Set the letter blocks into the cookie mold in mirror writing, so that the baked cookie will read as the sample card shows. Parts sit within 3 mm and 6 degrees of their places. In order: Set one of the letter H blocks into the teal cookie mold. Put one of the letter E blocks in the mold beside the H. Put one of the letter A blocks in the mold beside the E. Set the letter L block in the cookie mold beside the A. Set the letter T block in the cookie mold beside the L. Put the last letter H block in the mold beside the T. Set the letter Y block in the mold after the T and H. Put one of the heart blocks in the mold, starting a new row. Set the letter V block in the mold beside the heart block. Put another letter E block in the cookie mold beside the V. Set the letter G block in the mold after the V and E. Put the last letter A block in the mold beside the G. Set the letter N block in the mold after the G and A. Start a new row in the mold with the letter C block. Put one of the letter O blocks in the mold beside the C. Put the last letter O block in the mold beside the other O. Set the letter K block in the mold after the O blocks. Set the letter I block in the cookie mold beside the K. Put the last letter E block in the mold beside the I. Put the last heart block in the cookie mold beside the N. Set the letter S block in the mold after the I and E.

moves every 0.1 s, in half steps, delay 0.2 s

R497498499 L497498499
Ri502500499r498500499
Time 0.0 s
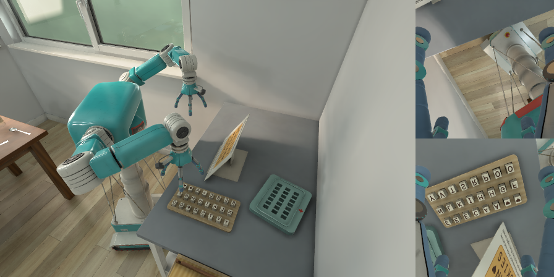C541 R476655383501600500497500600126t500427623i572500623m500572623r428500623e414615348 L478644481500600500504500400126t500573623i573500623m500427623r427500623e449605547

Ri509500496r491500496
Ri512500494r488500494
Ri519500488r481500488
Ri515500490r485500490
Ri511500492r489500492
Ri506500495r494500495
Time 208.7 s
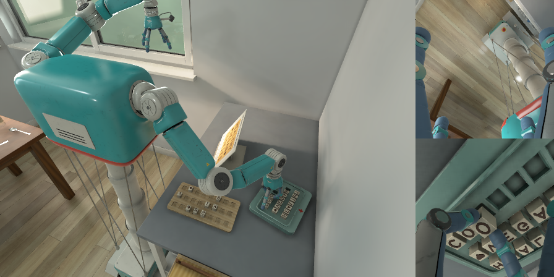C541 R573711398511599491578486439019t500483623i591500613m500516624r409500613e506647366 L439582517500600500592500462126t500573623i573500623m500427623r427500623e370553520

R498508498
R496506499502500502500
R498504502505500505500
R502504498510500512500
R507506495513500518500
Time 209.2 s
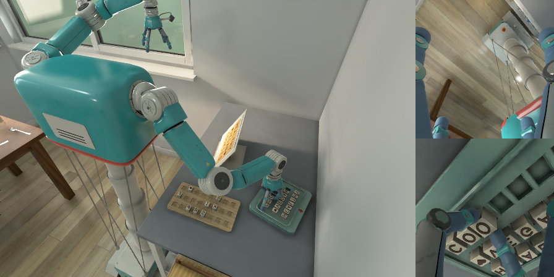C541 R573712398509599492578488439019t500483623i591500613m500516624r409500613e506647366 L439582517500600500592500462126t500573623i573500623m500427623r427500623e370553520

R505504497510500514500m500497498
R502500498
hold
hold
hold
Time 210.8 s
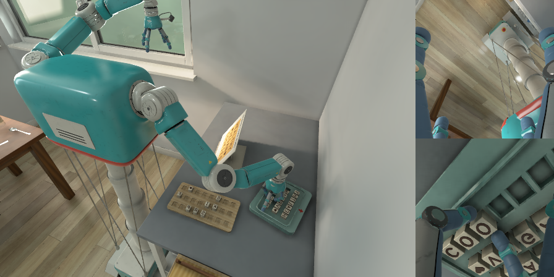C541 R574714398500600499579500439027t500480623i590500614m500520623r410500614e509646369 L439582517500600500592500462126t500573623i573500623m500427623r427500623e370553520

R496462499500492500500i504500497m500501500r496500497
R490464497500478500500
R481472495502466500500
R471478494502462502500i503500498r497500498
R459486492500462502500
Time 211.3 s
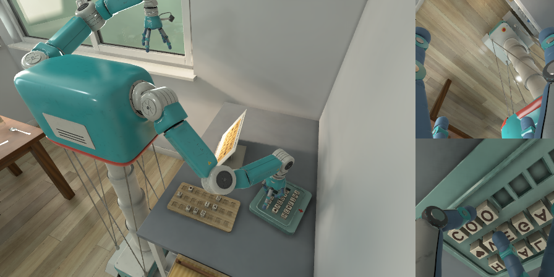C541 R572707398500600499585499447028t500479623i594500611m500521623r406500611e508645365 L439582517500600500592500462126t500573623i573500623m500427623r427500623e370553520

R449492490500462500500
R443496489502462500500
R443498489502462502500
R443500489500462502500
R445498490500462500500
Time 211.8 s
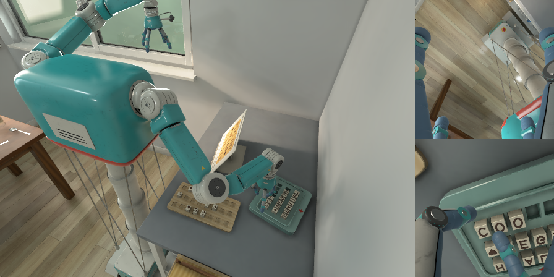C541 R560705395500600500598500481028t500479623i596500609m500521623r404500609e502642355 L439582517500600500592500462126t500573623i573500623m500427623r427500623e370553520

R445496490502462500500
R443498489502464502500
R443498489500464502500
R445498490500462500500
R443498489500462500500
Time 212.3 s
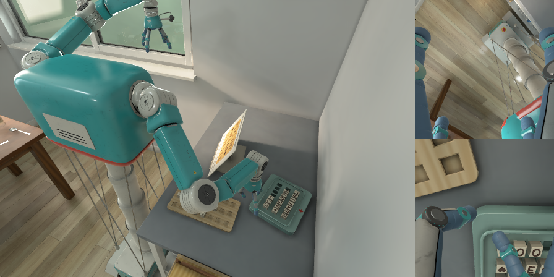C541 R545705393500600500599500515028t500479623i596500608m500521623r404500608e493639345 L439582517500600500592500462126t500573623i573500623m500427623r427500623e370553520

R443498487502462502500
R445496488502462502500
R445496490500462500500
R445498490500462500500
R443500489500462502500
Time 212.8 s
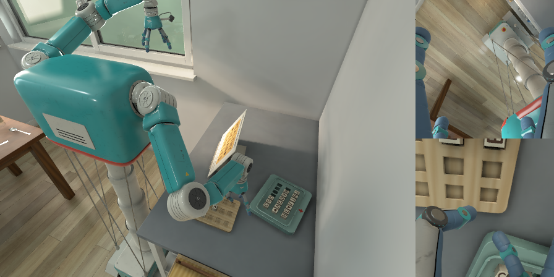C541 R530705390500600500587500549028t500479623i596500608m500521623r404500608e486633337 L439582517500600500592500462126t500573623i573500623m500427623r427500623e370553520

R443504489502462502500
R445512490502464500500
R449520490500464500500
R453524491500462500500
R463524492500462500500
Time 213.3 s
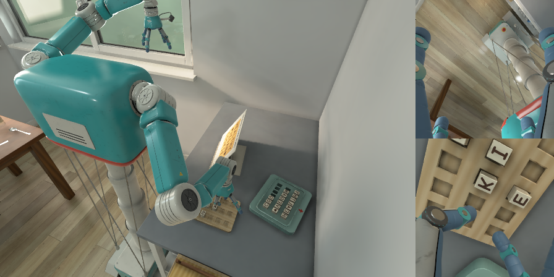C541 R515707388500600500565500576028t500479623i596500608m500521623r404500608e480626330 L439582517500600500592500462126t500573623i573500623m500427623r427500623e370553520

R477524494502462502500
R486518496500470502500
R494506497500486500500
hold
R500498500
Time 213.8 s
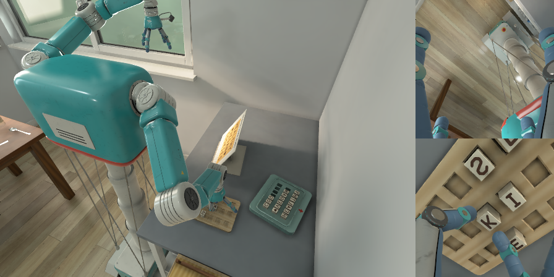C541 R508713386500600499538501592028t500479623i596500608m500521623r404500608e481624329 L439582517500600500592500462126t500573623i573500623m500427623r427500623e370553520

hold
R499498504
R501500508
R501500510500498500500
hold
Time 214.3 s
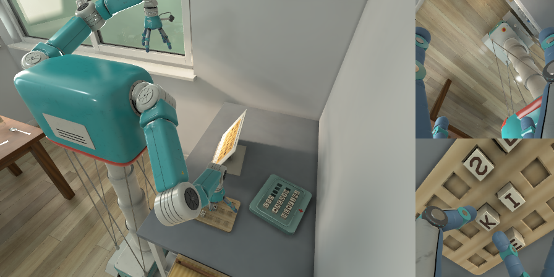C541 R508713387500600499538501592028t500479623i596500608m500521623r404500608e481624329 L439582517500600500592500462126t500573623i573500623m500427623r427500623e370553520

hold
hold
R500512498
R500524498
R500518498
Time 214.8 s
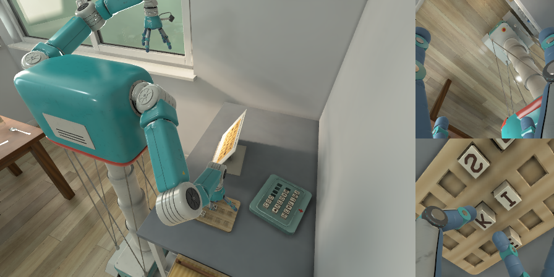C541 R508714388500600499537501593028t500479623i596500608m500521623r404500608e481625330 L439582517500600500592500462126t500573623i573500623m500427623r427500623e370553520

hold
hold
hold
Rt500505500m500495500
hold
Rt500505500m500494500
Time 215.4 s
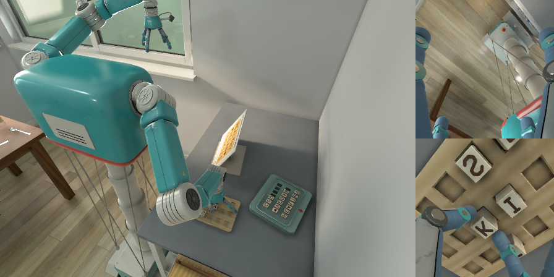C541 R508717388500600499537501593026t500480623i596500608m500520623r404500608e481627331 L439582517500600500592500462126t500573623i573500623m500427623r427500623e370553520

Rt500502499i499500501m500497499r501500501
Rt500502499i498500502m500496499r502500502
Ri497500502r503500502
R500490500i497500502r503500502
R500474500
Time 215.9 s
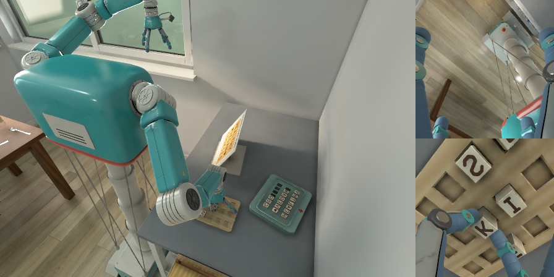C541 R508717388500600499537501593020t500484623i595500609m500517624r405500609e481627331 L439582517500600500592500462126t500573623i573500623m500427623r427500623e370553520

R504458501500510500500
R510448501500524498500
R519452505501534496500
R531466507501538496500
R543478510501538496500
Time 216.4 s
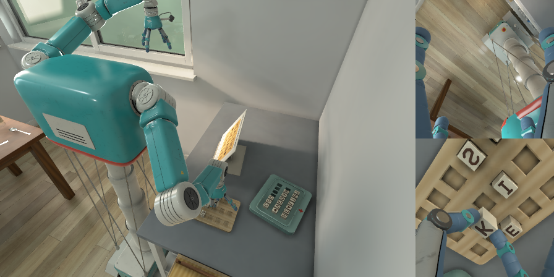C541 R511707388501600500551500586019t500484623i593500611m500516624r407500611e480624329 L439582517500600500592500462126t500573623i573500623m500427623r427500623e370553520

R553484512501538496500
R559488513501538496500
R559494513501538496500
R559498511501538496500
R557498511501538496500
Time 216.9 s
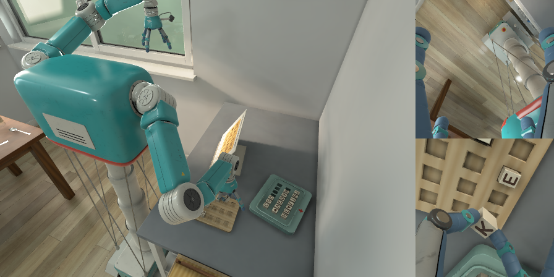C541 R523703391504600500575497566019t500484623i593500611m500516624r407500611e482628332 L439582517500600500592500462126t500573623i573500623m500427623r427500623e370553520

R557498513501538496500
R557498513499538496500
R559498513499538496500
R559498513501538496500
R559498513501536496500
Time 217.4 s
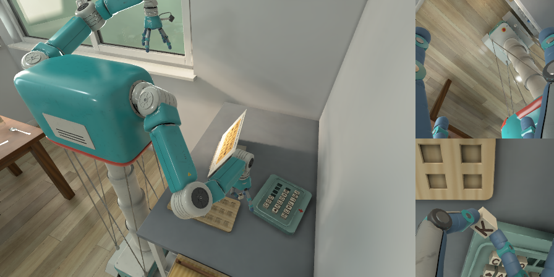C541 R540703395507600498595494532019t500484623i593500611m500516624r407500611e490637341 L439582517500600500592500462126t500573623i573500623m500427623r427500623e370553520

R559498513501536494500
R559498513501538494500
R557498513501538496500
R557498513501538496500
R559498513501538496500
